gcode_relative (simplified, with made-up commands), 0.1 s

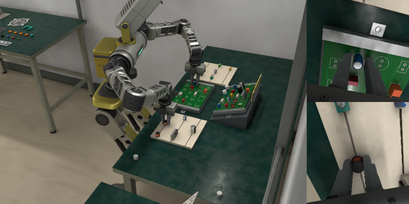R 287 -202 812, 0 0 -100, 98 -20 0, 18. L 375 174 826, 0 0 -100, 98 -21 0, 22. Base. Camera 628 -1536 1936, -23 78 -59, 97 25 -5

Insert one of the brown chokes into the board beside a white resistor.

T1 G91 G1 X0.9 Y2.4 Z11.3 A0.0 B0.0 C-1.0 S0.0
T2 G91 G1 X0.3 Y0.4 Z8.4
